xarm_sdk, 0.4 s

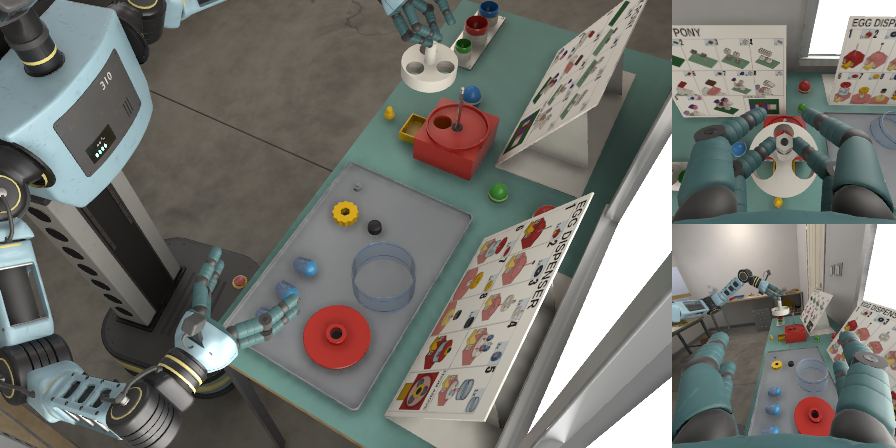R 531 -242 331, 21 98 -7, 97 -21 -12, 112, tips 19 -66 131, 19 66 131, -19 66 131, -19 -66 131. L 639 374 305, 78 -16 -60, -20 -98 0, 35, tips 19 26 131, 19 -26 131, -19 -14 130, -19 15 130. Base. Camera 822 -546 1061, -24 50 -83, 94 34 -7
right.set_servo_cartesian([530.9, -242.4, 331.1, -119.7, -81.8, 17.4])
right.set_gripper_position(850)
right.move_thumb(18.6, -65.8, 131.2)
right.move_index(18.6, 65.7, 131.2)
right.move_middle(-18.6, 65.7, 131.2)
right.move_ring(-18.6, -65.7, 131.2)
left.set_servo_cartesian([638.6, 373.6, 304.7, -179.6, -52.8, -12.1])
left.set_gripper_position(270)
left.move_thumb(18.6, 25.8, 131.1)
left.move_index(18.6, -25.9, 131.2)
left.move_middle(-18.6, -14.1, 130.1)
left.move_ring(-18.6, 15.5, 130.2)
base.move(0.0, 0.0, 0.0)

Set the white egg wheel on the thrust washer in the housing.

right.set_servo_cartesian([532.0, -242.8, 330.4, -119.3, -81.7, 17.0])
left.set_servo_cartesian([710.0, 357.6, 301.2, -179.7, -52.8, -12.6])
left.move_thumb(18.6, 26.0, 131.1)
left.move_index(18.6, -26.2, 131.3)
left.move_middle(-18.6, -3.5, 126.1)
left.move_ring(-18.6, 5.9, 126.7)
base.move(0.0, -0.1, 0.0)
